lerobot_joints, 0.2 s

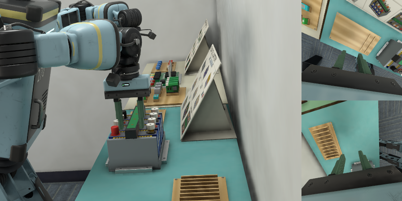R joints 124 70 -110 124 93 -85 -31, 375 -331 208, 0 -2 -100, -99 11 0, 41. L joints 117 72 -102 125 -87 87 -120, 371 334 204, 0 0 -100, 13 -99 0, 36. Torso joints 485. Base. Camera 440 -1474 572, -1 97 -26, 100 -1 -9
{"right_j1.pos": 124.0, "right_j2.pos": 69.7, "right_j3.pos": -109.8, "right_j4.pos": 124.3, "right_j5.pos": 93.5, "right_j6.pos": -85.4, "right_j7.pos": -30.6, "right_grip.pos": 38, "left_j1.pos": 116.8, "left_j2.pos": 71.7, "left_j3.pos": -102.1, "left_j4.pos": 124.7, "left_j5.pos": -87.5, "left_j6.pos": 87.3, "left_j7.pos": -120.1, "left_grip.pos": 33, "t1.pos": 484.7, "forward.pos": 0.0, "left.pos": 0.0, "turn_left.pos": 0.0}

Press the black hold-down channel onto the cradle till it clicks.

{"done": true}
